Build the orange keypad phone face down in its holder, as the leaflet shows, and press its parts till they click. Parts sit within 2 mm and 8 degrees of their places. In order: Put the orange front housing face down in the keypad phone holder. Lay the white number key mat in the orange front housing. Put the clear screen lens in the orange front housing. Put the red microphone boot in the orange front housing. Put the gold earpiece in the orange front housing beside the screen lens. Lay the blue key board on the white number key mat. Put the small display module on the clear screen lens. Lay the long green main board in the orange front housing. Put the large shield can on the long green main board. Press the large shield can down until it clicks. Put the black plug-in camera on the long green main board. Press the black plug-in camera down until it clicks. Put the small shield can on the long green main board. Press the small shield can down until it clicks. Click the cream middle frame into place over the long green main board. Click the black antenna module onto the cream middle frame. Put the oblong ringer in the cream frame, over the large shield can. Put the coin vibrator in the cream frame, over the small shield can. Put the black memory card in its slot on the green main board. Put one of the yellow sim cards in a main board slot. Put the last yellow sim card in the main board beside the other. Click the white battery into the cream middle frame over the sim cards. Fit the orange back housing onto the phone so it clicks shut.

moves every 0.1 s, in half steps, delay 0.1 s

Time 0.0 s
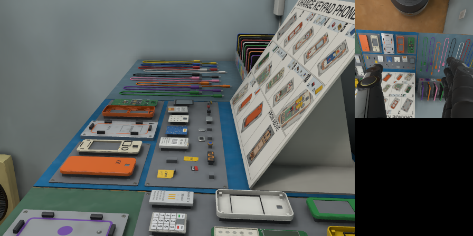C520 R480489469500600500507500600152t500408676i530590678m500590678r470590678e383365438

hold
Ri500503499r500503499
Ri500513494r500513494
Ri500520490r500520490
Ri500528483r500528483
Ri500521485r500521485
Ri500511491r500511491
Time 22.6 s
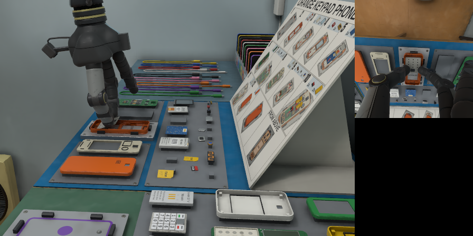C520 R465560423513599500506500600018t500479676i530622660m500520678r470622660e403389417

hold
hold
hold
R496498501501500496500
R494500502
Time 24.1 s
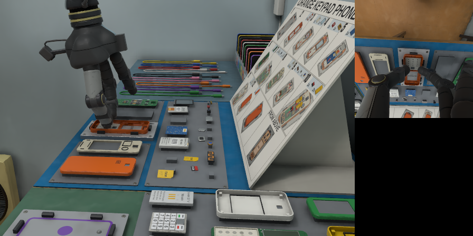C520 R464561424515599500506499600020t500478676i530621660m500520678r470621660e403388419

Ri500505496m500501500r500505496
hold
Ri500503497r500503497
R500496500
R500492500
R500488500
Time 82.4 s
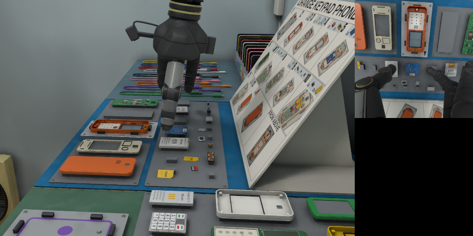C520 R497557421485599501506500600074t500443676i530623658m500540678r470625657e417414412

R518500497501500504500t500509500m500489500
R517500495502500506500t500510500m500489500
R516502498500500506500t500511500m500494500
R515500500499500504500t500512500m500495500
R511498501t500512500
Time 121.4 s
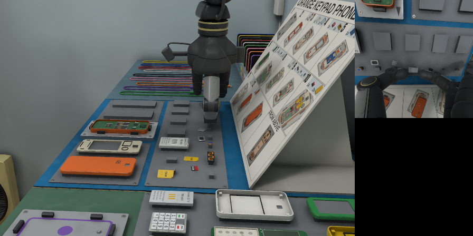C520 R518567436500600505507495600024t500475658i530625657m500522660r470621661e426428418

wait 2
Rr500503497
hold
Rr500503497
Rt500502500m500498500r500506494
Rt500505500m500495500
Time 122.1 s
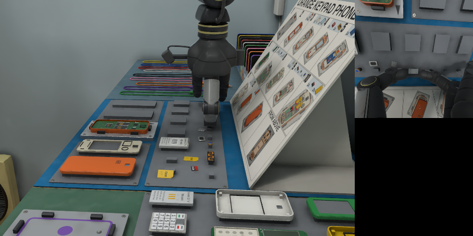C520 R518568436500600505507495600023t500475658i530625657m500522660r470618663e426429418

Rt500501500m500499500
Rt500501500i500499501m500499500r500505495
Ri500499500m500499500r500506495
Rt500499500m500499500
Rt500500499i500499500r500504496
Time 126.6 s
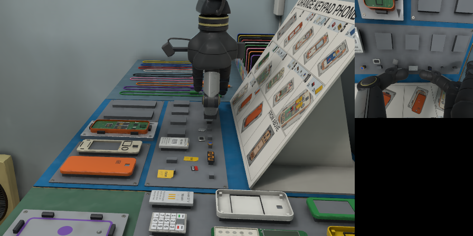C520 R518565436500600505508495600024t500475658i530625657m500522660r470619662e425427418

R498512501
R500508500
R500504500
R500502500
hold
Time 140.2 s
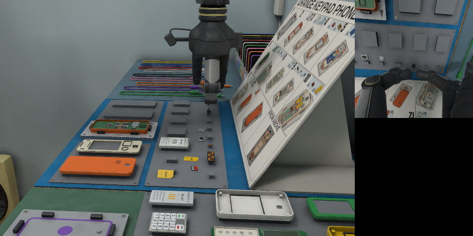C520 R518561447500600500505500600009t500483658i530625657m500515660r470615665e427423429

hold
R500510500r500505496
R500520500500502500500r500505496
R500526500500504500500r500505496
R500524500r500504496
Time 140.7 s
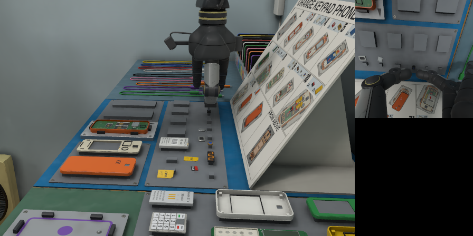C520 R519564447500600500506500600009t500483658i530625657m500515660r470621660e428424429

R500518500r500503497
R500512500
R502506499
hold
hold
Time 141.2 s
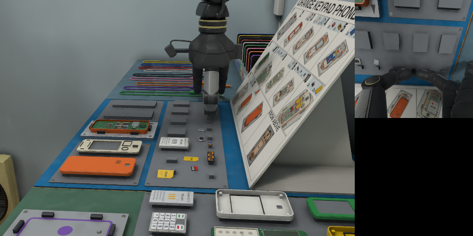C520 R519567447500600500507500600009t500483658i530625657m500515660r470624657e429427429

hold
Rt500502500m500498500
Rt500505500m500495500
Rm500495500
Rt500505500m500495500
Rt500500499m500499499
Ri500498502m500498498r500498502
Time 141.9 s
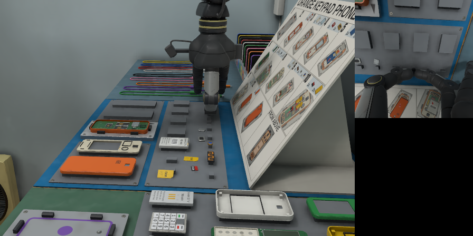C520 R519567447500600500506500600002t500487659i530625657m500511661r470625657e429427429

Ri500496503r500496504
Rr500495504
Ri500497502r500497502
Ri500498502m500499500r500499501
R500496500i500498502r500499501
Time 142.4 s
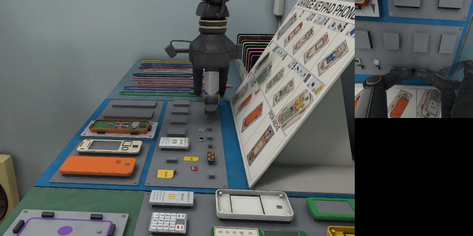C520 R519567447500600500506500600002t500486658i530620661m500511660r470620661e429427429

R498492501
R498484499r500499501
R495478495r500499500
R477478484
R454484469
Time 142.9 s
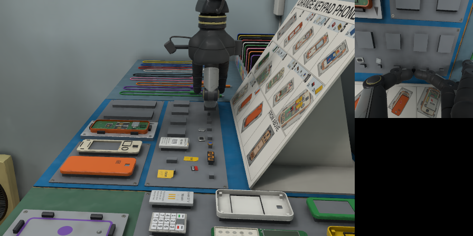C520 R518565447500600500506500600002t500486658i530619662m500511660r470619662e428425429

R433490452
R423494445
R417498440r500500501
R417500440
R415500440r500499501
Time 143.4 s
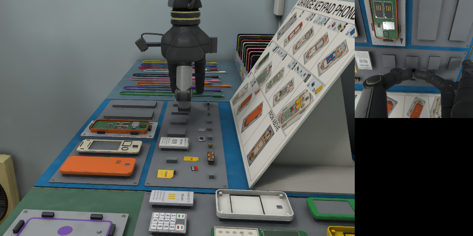C520 R502562435501600500506500600002t500486658i530619662m500511660r470619662e420412420

R418500444r500501499
R433502454
R454508467r500500499
R476512482r500499501
R490514494
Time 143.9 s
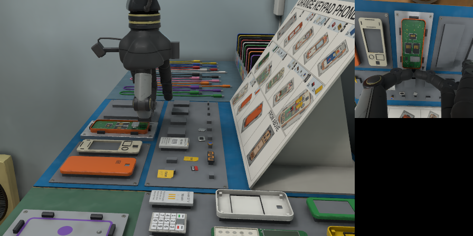C520 R483563422500600500506500600002t500486658i530619662m500511660r470618662e411403412

R498510499t500501500
R500506500
Rr500501499
Rm500498499r500502498
hold
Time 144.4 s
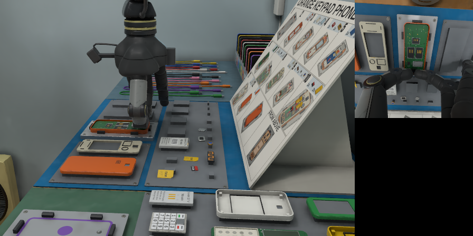C520 R483565421500600500507500600002t500486658i530619662m500511660r470619662e412404412

Rr500499500
Rr500498501
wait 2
R501500502
R501502502
hold
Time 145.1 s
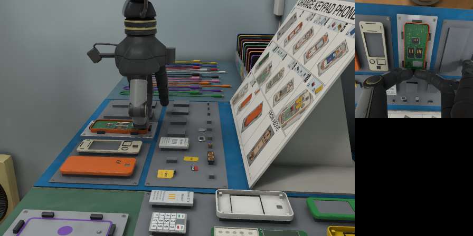C520 R483565422500600500507500600002t500486658i530619662m500511660r470618662e412404412

hold
hold
R500500500
R500502500
hold
R500502500
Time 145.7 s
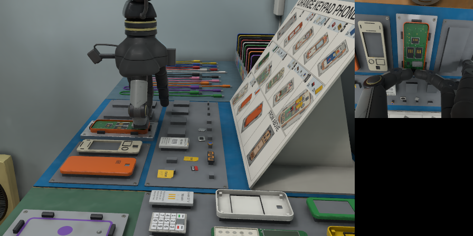C520 R483566422500600500507500600002t500486658i530619662m500511660r470618662e412405412

hold
hold
hold
Rm500499500
Rt500500499m500499500
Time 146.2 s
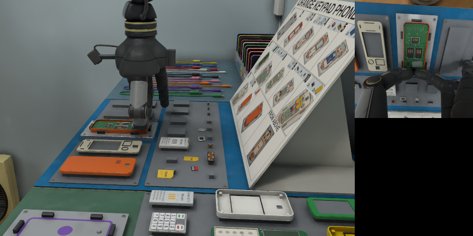C520 R483566422500600500506500600002t500486658i530619662m500511660r470618662e412405412

Rt500499500m500501500
hold
Rt500498500m500502500
Ri500503497m500503500r500504497
Rt500499500i500505496m500502500r500505496
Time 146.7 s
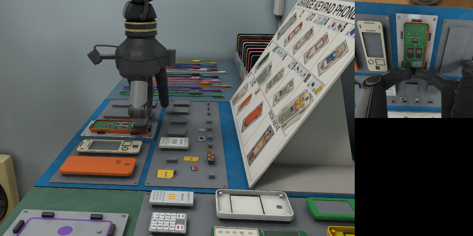C520 R483566422500600500506500600004t500485658i530619662m500512660r470618662e412405412

Ri500505496r500505496
R500496500i500503497r500504497
R500492500i500501499
R499490504i500502498
R499494513i500503497
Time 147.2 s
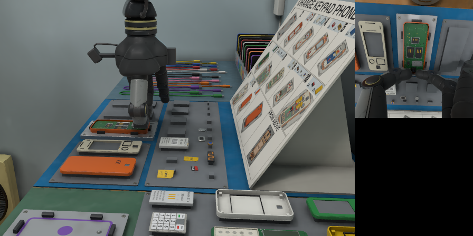C520 R483565422500600500506500600007t500484658i530621660m500514660r470625657e412404412

R498498515i500504496
R498502509
hold
hold
hold
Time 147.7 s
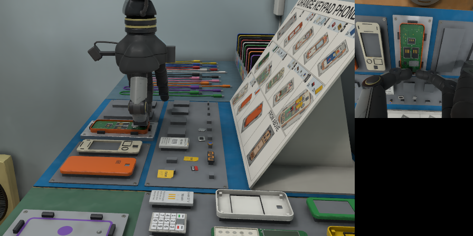C520 R483564424500600500507500600007t500484658i530622660m500514660r470625657e412404413

hold
R500506500
R500512500
R500516500
R501516502
hold
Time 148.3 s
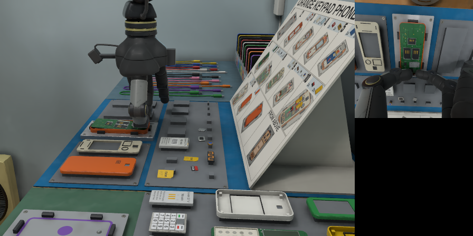C520 R483566424500600500507500600005t500485655i530622660m500514660r470625657e413405413

R501512502t500498504
R499514502
Rt500497505
R499516502
Rt500496506m500501500
Rt500495507
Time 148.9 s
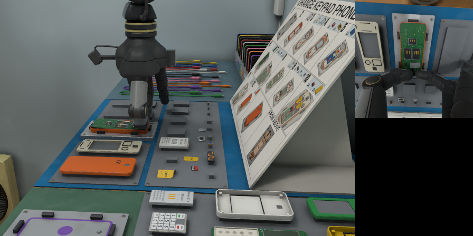C520 R483566423500600500506500600004t500486655i530622660m500513660r470625657e413405413

hold
R499516504t500494508
Rt500493509
hold
R499514504t500493509
R499512502t500492509
R499506502t500492509
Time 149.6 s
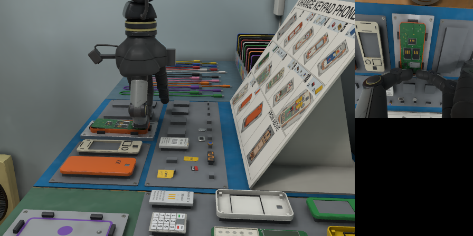C520 R483566424500600500506500600006t500485657i530622660m500514660r470625657e413405414

R501500502
R500494500
R499490498t500493506
R499490498t500494504
R499492498t500496501
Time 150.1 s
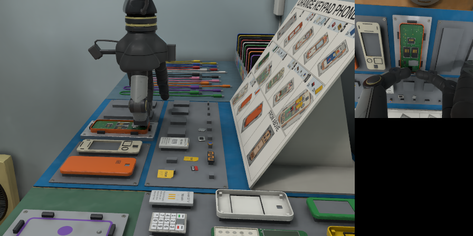C520 R483563424500600500506500600011t500480664i530622660m500514660r470625657e412403413

R500494500t500502496
Rt500505494
Rt500505494
Rt500504497
hold
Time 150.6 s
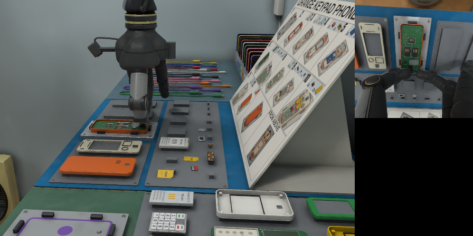C520 R483563424500600500507500600008t500483658i530622660m500514660r470625657e411402413

hold
R518500499502506499500t500498499m500502500
R539500500502510499500
R566502500502516499500
R583504502504520499500t500499500
R594502501504522499500
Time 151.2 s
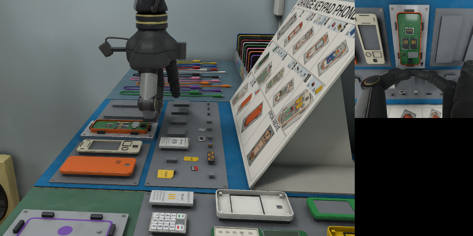C520 R490563424500600501513499599011t500482658i530622660m500516660r470625657e414406413

R589502498504522499500
R571500501502516499500
R548502501501510498500
R527500501501506498500
R514500498
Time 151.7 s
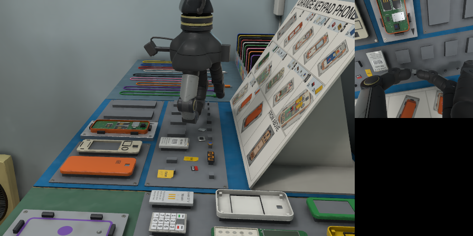C520 R510563424500600504529496596011t500482658i530622660m500516660r470625657e421419415

R508498500499502498500
hold
R500500500
hold
hold
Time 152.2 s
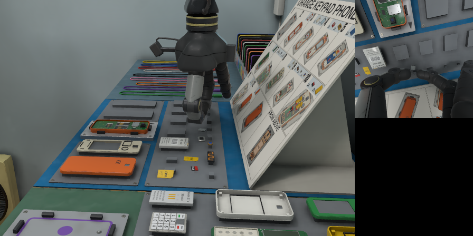C520 R512563424501600504530496595011t500482658i530622660m500516660r470625657e422420416

R500500500
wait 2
R500510500
R500520500
R500528500
R500526500
R500520500
